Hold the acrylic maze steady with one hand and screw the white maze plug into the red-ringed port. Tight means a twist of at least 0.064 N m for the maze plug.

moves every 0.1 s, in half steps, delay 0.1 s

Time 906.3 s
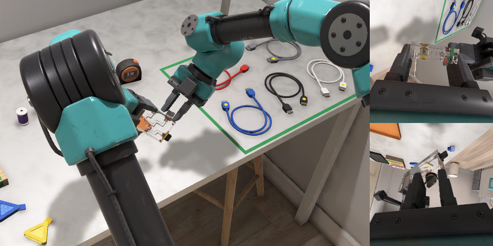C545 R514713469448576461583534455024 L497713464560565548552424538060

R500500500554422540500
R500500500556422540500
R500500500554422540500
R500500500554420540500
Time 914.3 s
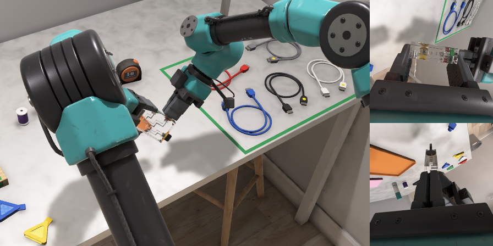C545 R513714469448576461524470408003 L497713464559565548552424539060

hold
R500500500
hold
R500500500500498502500
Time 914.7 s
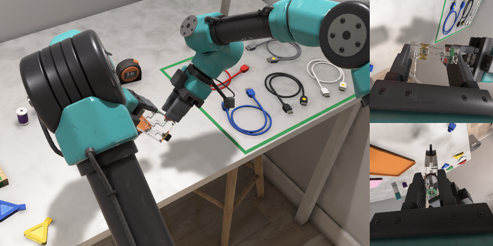C545 R514714469448576461525470408024 L497713464560565548552424538060

R500500500517474514500
R500500500539444528500
R500500498552426538500
R500500500556420540500
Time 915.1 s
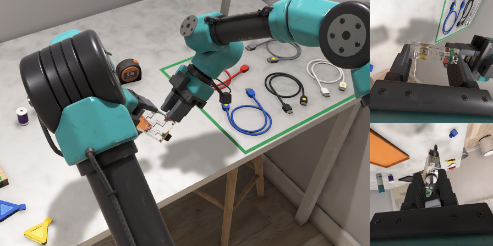C545 R514714469448576461552492415024 L497713464560564548552424538060

R500500500554420542500
R500500500554422540500
R500500500554422540500
R500498500554422540500
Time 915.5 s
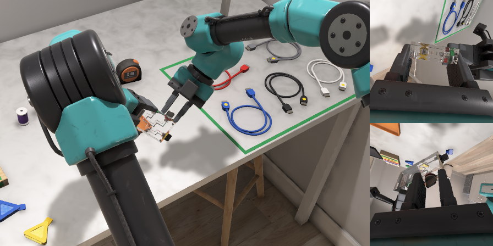C545 R514714469448576461585540465024 L497713464560564548552424538060

R500500500554422540500
R500500500554422540500
R500500500554422540500
R500500500554422540500
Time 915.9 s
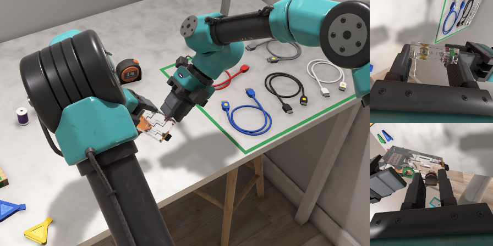C545 R514714469448576462568564535024 L497713464560564548552424538060

R500500500554422540500
R500500500554420540500
R500500500554422540500
R500500500554424540476
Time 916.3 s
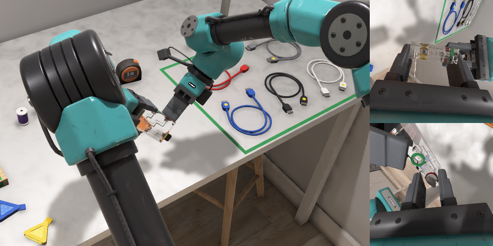C545 R514714469448576461512551585024 L497713464560565548552424538060

R500500500539444528500
hold
hold
hold
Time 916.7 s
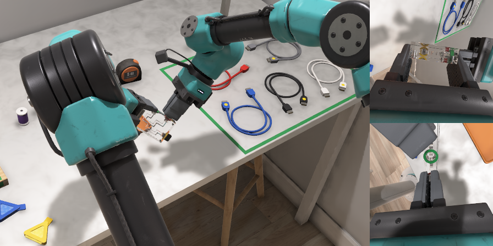C545 R514714469448576462476530592004 L497713464560564548552424538060

R500500500483522488500
R500500500461554472500
R500500500450574462500
R500500500446578460500
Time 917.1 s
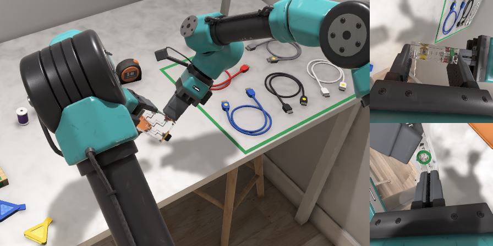C545 R513714469448576461506548587003 L497713464560565548552424539060

R500500500444578460500
R500500500446578460500
R500500500446580460500
R500500500444580460500
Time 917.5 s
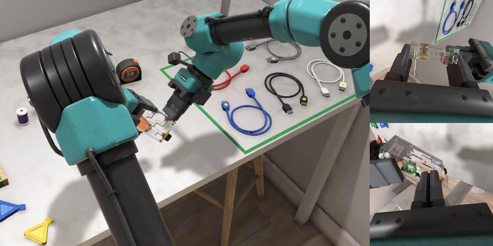C545 R513714469448576462564565542003 L497713464560565548552424539060

R500500500444578460500
R500500500446576460500
R500500500446578460500
R500500500444578460500
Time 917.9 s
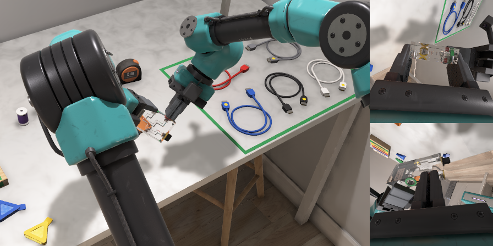C545 R513714469448576462585544472003 L497713464559565548552424539060

R500500500444578460500
R500500500446578460500
R500500500446580460500
R500500500446580460521
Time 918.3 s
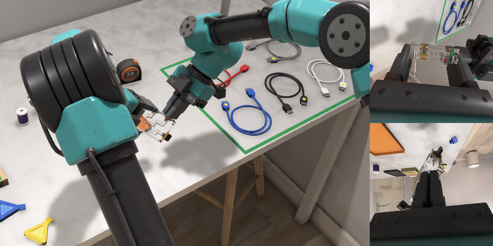C545 R513714469448576461557497418003 L497713464559565548552424539060

R502500500459558471500
R502500500481526486500
R500500500
R498500498500500500500
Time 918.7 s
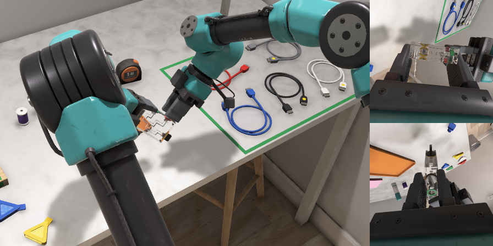C545 R514714469448576461524469408024 L497713464560564548552424538060

R500500500515480512500
R500500500535448528500
R500500500550428538500
R500500500554422540500
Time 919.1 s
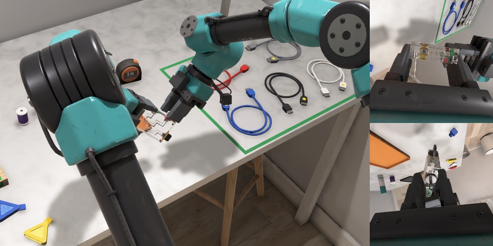C545 R513714469448576461550490414024 L497713464560564548552424538060

R500500500554420540500
R500500500554422540500
R500500500554422540500
R500500500554422540500
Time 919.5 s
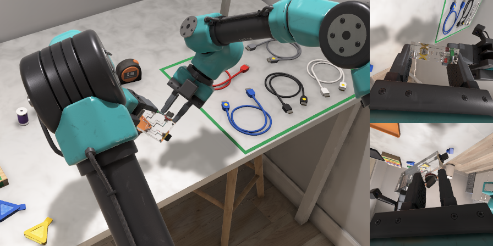C545 R513714469448576461584538462024 L497713464560564548552424538060

R500500500554422540500
R500500500554420540500
R500500500554422540500
R500500500554422540500
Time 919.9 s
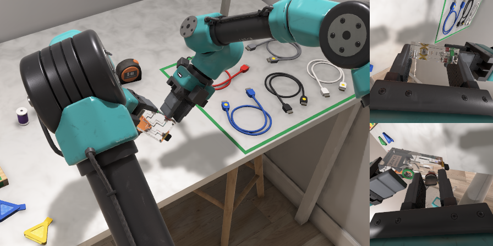C545 R513714469448576461570564532024 L497713464560564548552424538060

R500500500554422540500
R500500500554422540500
R500500500554422540500
R500500500554420540500
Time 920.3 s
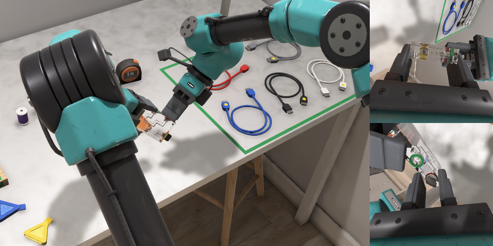C545 R513714469448576462515553583024 L497713464560565548552424538060

R500500500543438531476
R500500500520470516500
hold
R500500500500500500500
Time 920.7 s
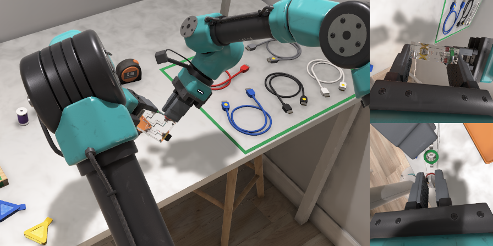C545 R513714469448576461476530592011 L497713464560565548552424538060

hold
hold
R500500500489518491500
R500500500467550474500
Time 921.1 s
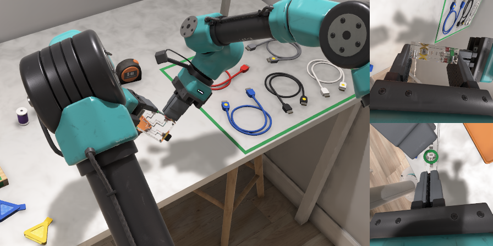C545 R513714469448576461477531592003 L497713464560564548552424538060

R500500500449572464500
R500500500446578460500
R500500500446578460500
R500500500446578460500
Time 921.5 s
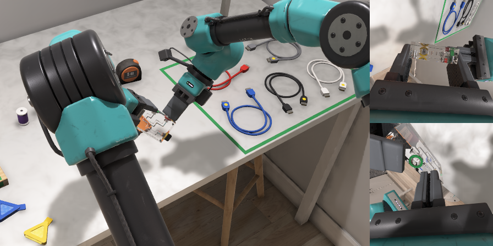C545 R513714469448576462535560572003 L497713464560564548552424538060

R500500500446578460500
R500500500444578458500
R500500500444578460500
R500500500446578460500
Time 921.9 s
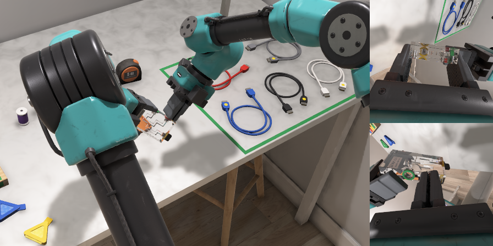C545 R513714469448576461579560510003 L497713464560564548552424539060

R502500500446578458500
R500500500446576460500
R500500500444578460500
R500500500449572464500
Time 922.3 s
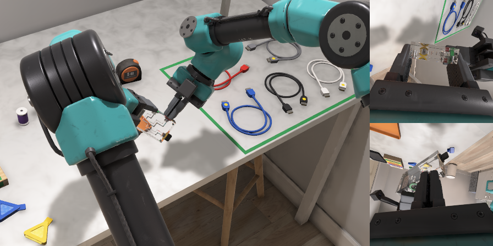C545 R513714469448576462578525443003 L497713464560565548552424539060

R502500500463552474500
R502500500476532483500
R500500500489514491500
R500500500496504498500
